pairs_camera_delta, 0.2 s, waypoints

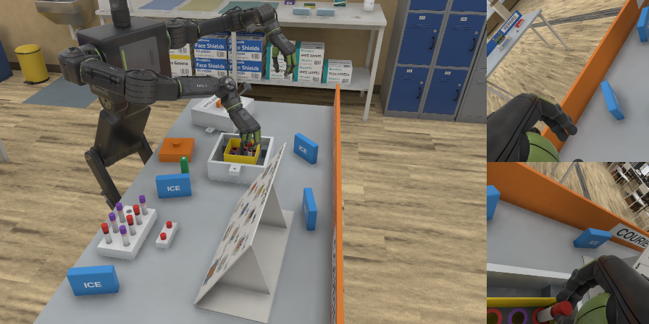R 23 -61 1388, 0 83 56, 75 37 -55, 10, tips 15 33 124, 24 59 125, 7 58 125, -10 43 56, -22 41 51. L 153 -358 1523, 1 82 57, -77 -36 53, 30, tips 15 -24 125, 23 -69 126, 6 -69 125, -10 -40 66, -22 -39 59. Base. Camera 865, -1 -82 -57

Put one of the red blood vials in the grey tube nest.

R: position x=+0 y=+10 z=+6 rotation rx=-0.3 ry=-0.1 rz=+0.1 grip=-10 thumb thumb_x=+1 thumb_y=+11 thumb_z=-3 index index_x=-1 index_y=-4 index_z=-1 middle middle_x=+0 middle_y=-6 middle_z=-3 ring ring_x=+0 ring_y=+0 ring_z=+0 little little_x=+1 little_y=-1 little_z=+1 | L: position x=+0 y=+0 z=+0 grip=+1 thumb thumb_x=+0 thumb_y=+0 thumb_z=+0 middle middle_x=+0 middle_y=+0 middle_z=+0 little little_x=+0 little_y=+0 little_z=+0 | base forward=+0 left=+0 turn_left=+0.0
